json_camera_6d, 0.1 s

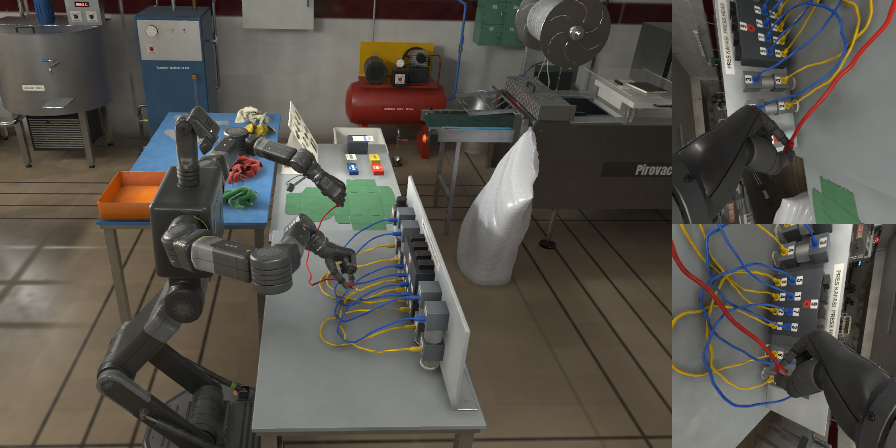R 36 175 1732, 38 92 -7, 69 -23 69, 1, tips 15 37 124, 16 60 125, 7 45 63, -10 43 55, -22 42 50. L 13 -78 2212, 39 46 79, -66 -46 60, 2, tips 17 -35 124, 16 -58 126, 7 -45 62, -11 -43 55, -23 -42 50. Base. Camera 1181, 3 -88 -48
{"right": {"position": [0.036, 0.175, 1.732], "rotation": [-0.617, 0.315, 0.721, 0.687, -0.230, 0.689], "gripper": 0.001, "thumb": [0.015, 0.037, 0.124], "index": [0.016, 0.060, 0.125], "middle": [0.007, 0.045, 0.063], "ring": [-0.010, 0.043, 0.055], "little": [-0.022, 0.042, 0.050]}, "left": {"position": [0.013, -0.078, 2.212], "rotation": [-0.642, 0.757, -0.123, -0.658, -0.461, 0.596], "gripper": 0.002, "thumb": [0.017, -0.035, 0.124], "index": [0.016, -0.058, 0.126], "middle": [0.007, -0.045, 0.062], "ring": [-0.011, -0.043, 0.055], "little": [-0.023, -0.042, 0.050]}, "base": [0.000, 0.000, 0.000]}

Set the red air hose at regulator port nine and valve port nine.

{"right": {"position": [0.064, 0.151, 1.759], "rotation": [-0.673, 0.355, 0.649, 0.556, -0.336, 0.760], "gripper": 0.001, "thumb": [0.019, 0.068, 0.109], "index": [0.022, 0.028, 0.109], "middle": [0.007, 0.045, 0.063], "ring": [-0.011, 0.044, 0.055], "little": [-0.021, 0.041, 0.051]}, "left": {"position": [0.042, -0.084, 2.216], "rotation": [-0.678, 0.733, -0.050, -0.544, -0.455, 0.705], "gripper": 0.000, "thumb": [0.019, -0.065, 0.110], "index": [0.022, -0.026, 0.110], "middle": [0.007, -0.045, 0.062], "ring": [-0.011, -0.042, 0.056], "little": [-0.021, -0.042, 0.051]}, "base": [0.000, 0.000, 0.000]}
